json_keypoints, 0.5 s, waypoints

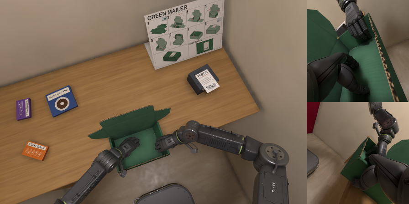R 437 -112 825, 0 12 -99, 2 99 12, 21, tips 12 26 103, 18 59 105, 4 60 104, -11 60 102, -23 61 92. L 485 37 814, 0 -1 -100, -43 90 -1, 62, tips 12 0 105, 16 -74 105, 3 -76 105, -11 -79 102, -23 -80 90. Base. Camera 354 -27 1788, 32 -11 -94, -35 -94 0
{"right": {"points": [436.9, -125.5, 944.4, 436.6, -132.2, 822.8, 437.5, -91.2, 827.6], "thumb": [12.4, 25.7, 103.1], "index": [17.8, 59.2, 104.8], "middle": [3.7, 59.8, 103.9], "ring": [-10.8, 59.6, 101.8], "little": [-22.9, 60.9, 91.8]}, "left": {"points": [485.0, 38.1, 934.3, 467.7, 74.5, 814.0, 502.9, 0.1, 814.6], "thumb": [11.8, 0.0, 104.6], "index": [16.0, -73.8, 105.3], "middle": [3.1, -76.2, 104.7], "ring": [-10.8, -78.8, 102.2], "little": [-23.3, -79.8, 89.7]}, "base": [0.0, 0.0, 0.000]}

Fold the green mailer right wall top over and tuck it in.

{"right": {"points": [437.7, -146.7, 946.0, 437.9, -124.5, 827.6, 438.3, -105.2, 832.9], "thumb": [16.3, 54.3, 91.0], "index": [17.3, 41.6, 99.7], "middle": [3.7, 50.4, 102.2], "ring": [-9.7, 54.8, 101.3], "little": [-22.9, 55.4, 91.8]}, "left": {"points": [484.4, 36.2, 924.3, 465.1, 76.3, 805.0, 501.1, -1.0, 803.6], "thumb": [12.4, -0.4, 104.7], "index": [17.6, -77.7, 105.4], "middle": [3.3, -78.6, 105.5], "ring": [-10.8, -78.1, 102.6], "little": [-23.7, -80.2, 90.0]}, "base": [0.1, 0.1, 0.000]}
